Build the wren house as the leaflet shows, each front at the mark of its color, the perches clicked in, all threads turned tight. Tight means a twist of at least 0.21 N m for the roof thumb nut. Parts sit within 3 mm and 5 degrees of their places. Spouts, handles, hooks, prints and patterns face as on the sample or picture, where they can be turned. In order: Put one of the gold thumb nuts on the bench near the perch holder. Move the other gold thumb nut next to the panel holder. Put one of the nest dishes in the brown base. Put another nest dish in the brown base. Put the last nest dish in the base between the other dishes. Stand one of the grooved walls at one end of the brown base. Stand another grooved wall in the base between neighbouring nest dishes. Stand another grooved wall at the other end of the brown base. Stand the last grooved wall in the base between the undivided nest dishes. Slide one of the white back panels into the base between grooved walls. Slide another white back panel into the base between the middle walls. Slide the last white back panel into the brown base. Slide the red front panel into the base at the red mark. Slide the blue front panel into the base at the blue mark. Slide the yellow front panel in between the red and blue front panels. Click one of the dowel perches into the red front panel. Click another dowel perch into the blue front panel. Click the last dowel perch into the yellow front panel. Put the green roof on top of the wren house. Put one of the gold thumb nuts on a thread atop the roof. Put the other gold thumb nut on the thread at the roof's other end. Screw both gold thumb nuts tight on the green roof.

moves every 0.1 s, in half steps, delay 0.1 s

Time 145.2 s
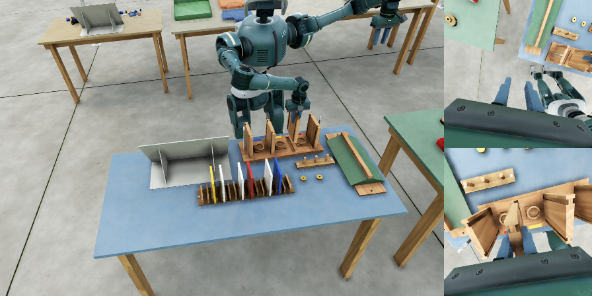C544 R580757550500600500401500488017e513676530 L674671588500600499401500485029e670651656

R498550499500498500500
R500528500
R500514500
hold
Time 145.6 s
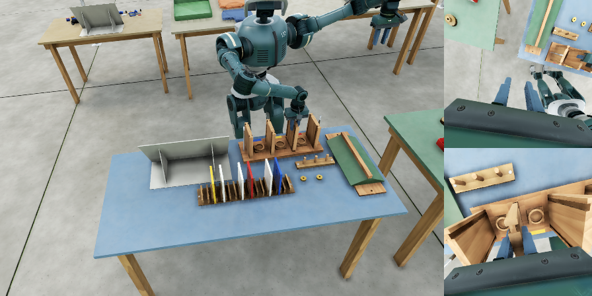C544 R580765550500600500401500487017e515680531 L674671588500600499401500485029e670651656

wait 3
R500500500
R500506500
R498510499
R497510500498500499500
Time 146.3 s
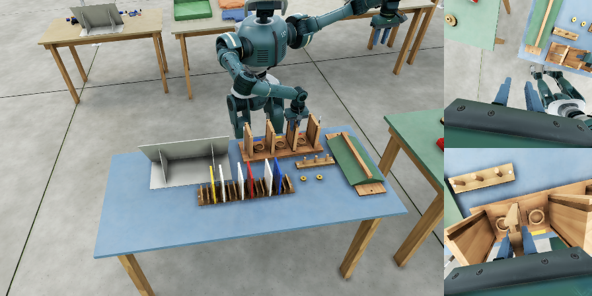C544 R580766550500600500401500487017e515680531 L674671588500600499401500485029e670651656

R498508499
R500510500
R500510500
R500510500
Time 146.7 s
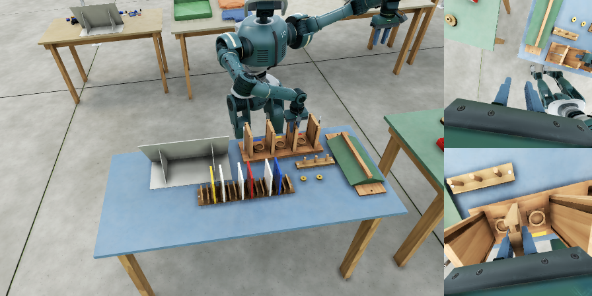C544 R580768550501600500401501487017e515682531 L674671588500600499401500485029e670651656

R500508500
hold
hold
R500500500500500500512
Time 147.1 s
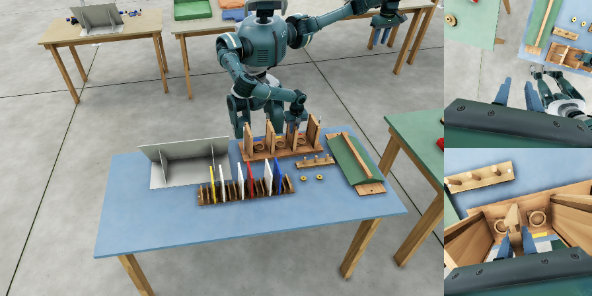C544 R580769550501600500401501487017e515682531 L674671588500600499401500485029e670651656

hold
hold
hold
R500496500
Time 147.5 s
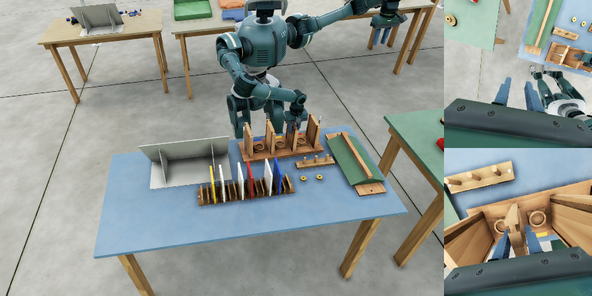C544 R580769550501600500401501487029e515682531 L674671588500600499401500485029e670651656

R500480500
R498458499
R498430496
R494412489500500500496
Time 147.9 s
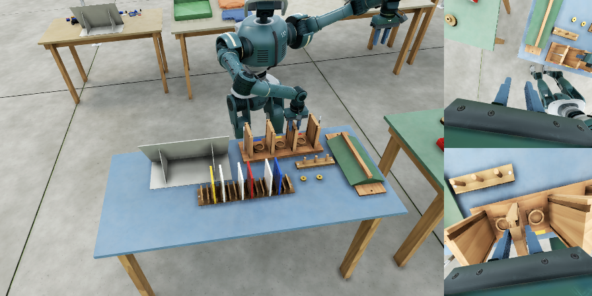C544 R579760550501600500401501487029e513677530 L674671588500600499401500485029e670651656

R478430462
R462458434500502500500
R450482411
R444494400
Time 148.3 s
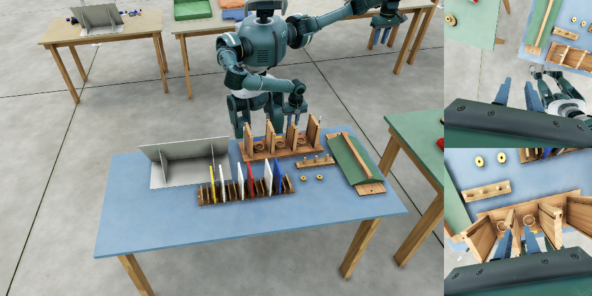C544 R572749536501600500401501488025e501672529 L674671588500600499401500485029e670651656

R441500397e442498499
R439502396502502501500
R439500396
R441502397
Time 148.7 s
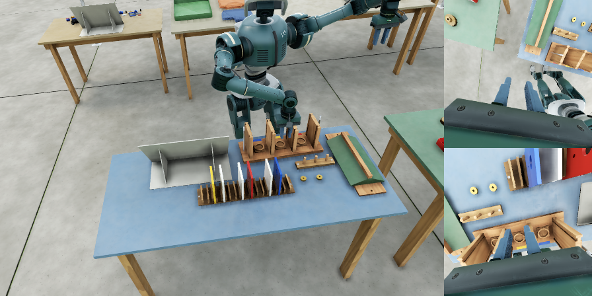C544 R559749514501600501401501488025e489673529 L674671588500600499401500485029e670651656

R442500396
R443500399
R441502397499502502500
R446510404
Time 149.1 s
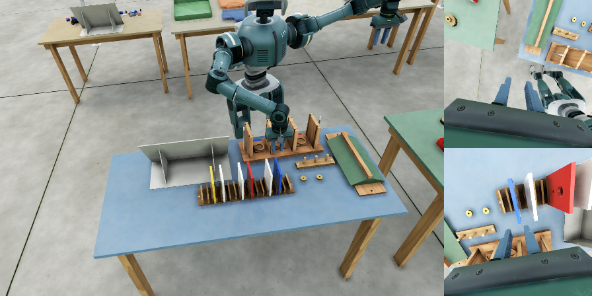C544 R546749491501600501401501489025e484676529 L674671588500600499401500485029e670651656

R460536427
R474564453
R489582479
R497582495
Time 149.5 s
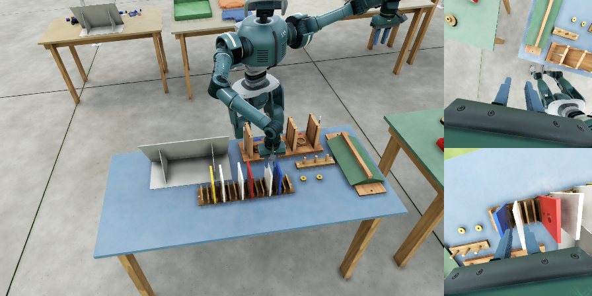C544 R539762480501600501401501490025e488684529 L674671588500600499401500485029e670651656

R500564500
R503542500
R503522500
R502510501
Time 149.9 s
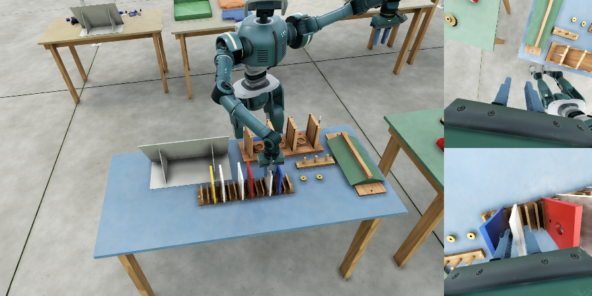C544 R539772480500600501401500489025e491689529 L674671588500600499401500485029e670651656

R500502500
hold
hold
R500500500500500500474
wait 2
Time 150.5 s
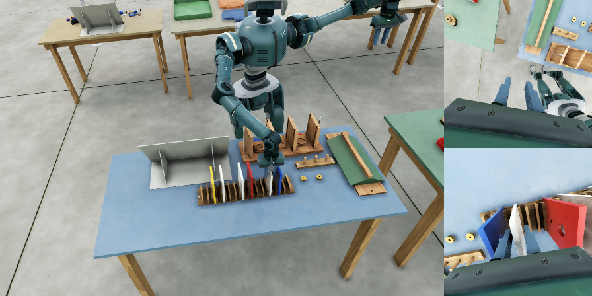C544 R539773480500600500401500489018e491690529 L674671588500600499401500485029e670651656

hold
hold
hold
R500488500
